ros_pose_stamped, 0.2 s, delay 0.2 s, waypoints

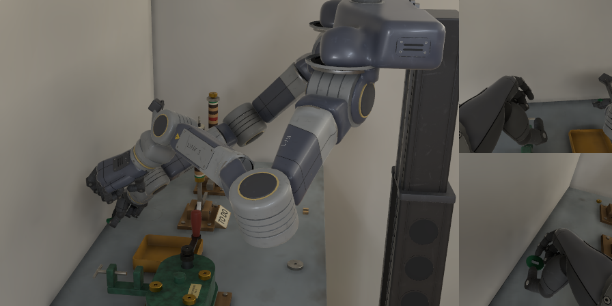R 631 -117 45, 50 8 -86, 17 -99 0, 13, tips 18 27 107, 18 65 109, 7 44 67, -10 41 59, -21 40 54. L 523 154 252, 14 -49 -86, -96 -28 0, 24, tips 16 -19 106, 17 -74 108, 7 -43 74, -10 -40 66, -21 -39 59. Base. Camera 137 1318 782, 12 -93 -34, -99 -13 1
right_pose: {position: {x: 0.6312, y: -0.1174, z: 0.0450}, orientation: {x: -0.962, y: -0.081, z: -0.259, w: 0.022}}
right_gripper: {position: 0.0127}
right_thumb: {thumb_x: 0.0179, thumb_y: 0.0265, thumb_z: 0.1072}
right_index: {index_x: 0.0182, index_y: 0.0648, index_z: 0.1089}
right_middle: {middle_x: 0.0066, middle_y: 0.0436, middle_z: 0.0670}
right_ring: {ring_x: -0.0097, ring_y: 0.0408, ring_z: 0.0593}
right_little: {little_x: -0.0211, little_y: 0.0402, little_z: 0.0539}
left_pose: {position: {x: 0.5232, y: 0.1539, z: 0.2524}, orientation: {x: 0.773, y: -0.577, z: 0.211, w: 0.157}}
left_gripper: {position: 0.0241}
left_thumb: {thumb_x: 0.0162, thumb_y: -0.0195, thumb_z: 0.1062}
left_index: {index_x: 0.0168, index_y: -0.0738, index_z: 0.1080}
left_middle: {middle_x: 0.0066, middle_y: -0.0432, middle_z: 0.0741}
left_ring: {ring_x: -0.0097, ring_y: -0.0401, ring_z: 0.0662}
left_little: {little_x: -0.0211, little_y: -0.0392, little_z: 0.0595}
base: {forward: 0.0000, left: 0.0000, turn_left: 0.000}

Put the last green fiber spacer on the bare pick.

right_pose: {position: {x: 0.6237, y: -0.1112, z: 0.0711}, orientation: {x: -0.955, y: -0.143, z: -0.256, w: 0.038}}
right_gripper: {position: 0.0000}
right_thumb: {thumb_x: 0.0177, thumb_y: 0.0285, thumb_z: 0.1058}
right_index: {index_x: 0.0182, index_y: 0.0598, index_z: 0.1059}
right_middle: {middle_x: 0.0066, middle_y: 0.0436, middle_z: 0.0669}
right_ring: {ring_x: -0.0097, ring_y: 0.0417, ring_z: 0.0593}
right_little: {little_x: -0.0206, little_y: 0.0402, little_z: 0.0538}
left_pose: {position: {x: 0.5234, y: 0.1539, z: 0.2523}, orientation: {x: 0.777, y: -0.572, z: 0.211, w: 0.155}}
left_gripper: {position: 0.0244}
left_thumb: {thumb_x: 0.0167, thumb_y: -0.0197, thumb_z: 0.1063}
left_index: {index_x: 0.0167, index_y: -0.0745, index_z: 0.1079}
left_middle: {middle_x: 0.0066, middle_y: -0.0432, middle_z: 0.0743}
left_ring: {ring_x: -0.0098, ring_y: -0.0409, ring_z: 0.0655}
left_little: {little_x: -0.0212, little_y: -0.0388, little_z: 0.0597}
base: {forward: 0.0001, left: -0.0001, turn_left: 0.000}
